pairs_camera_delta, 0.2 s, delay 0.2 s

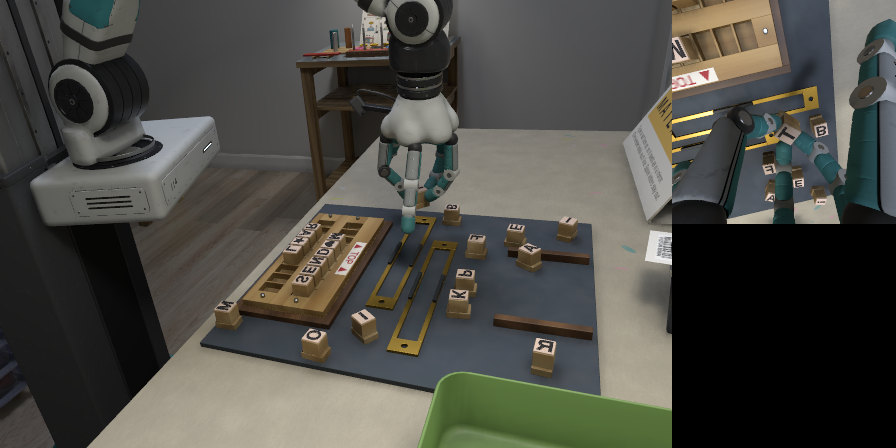R 124 -51 792, 9 83 55, 99 -10 0, 20, tips 0 -18 146, 106 -34 135, 11 16 147, -10 13 146, -109 -35 133. Base. Camera 408, -10 -89 -45

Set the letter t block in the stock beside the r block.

position x=-53 y=+0 z=+11 rotation rx=-2.3 ry=-43.7 rz=-20.8 grip=-2 thumb thumb_x=+0 thumb_y=+1 thumb_z=+0 index index_x=+4 index_y=-1 index_z=-4 middle middle_x=+0 middle_y=-1 middle_z=-1 ring ring_x=+0 ring_y=+0 ring_z=+0 little little_x=+0 little_y=+0 little_z=-1
